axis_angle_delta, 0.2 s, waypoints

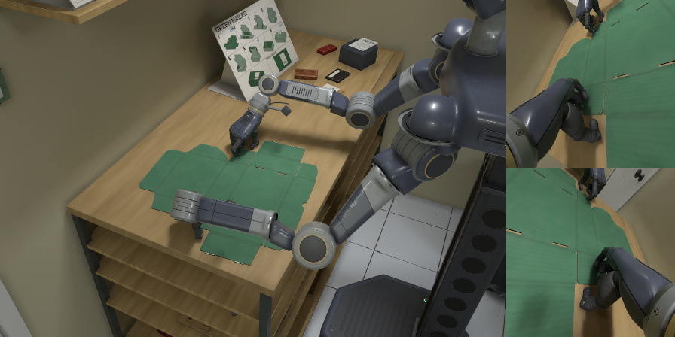R 619 -47 818, 3 6 -100, 33 94 6, 28, tips 16 17 107, 16 77 107, 6 44 74, -10 40 66, -21 39 60. L 587 300 818, 3 -6 -100, -50 86 -7, 29, tips 16 -17 107, 16 -77 107, 6 -44 74, -10 -40 66, -21 -39 60. Base. Camera 71 1046 1762, 33 -70 -64, -90 -43 0

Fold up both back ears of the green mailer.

right position: -0.1 0.6 -0.2; rotation: 0.28 0.96 0.05 0.2; gripper: 2.9; thumb: 0.1 -0.1 0.0; index: 0.0 0.0 0.0; middle: 0.0 0.0 0.0; ring: 0.0 0.0 0.0; little: 0.0 0.0 0.0
left position: 0.1 -0.7 -0.1; rotation: -0.80 0.54 -0.26 0.1; thumb: 0.1 0.0 0.0; index: 0.0 0.0 0.0; middle: 0.0 0.0 0.0; ring: 0.0 0.0 -0.1; little: 0.0 0.0 0.0
base: 0.0 0.0 0.0
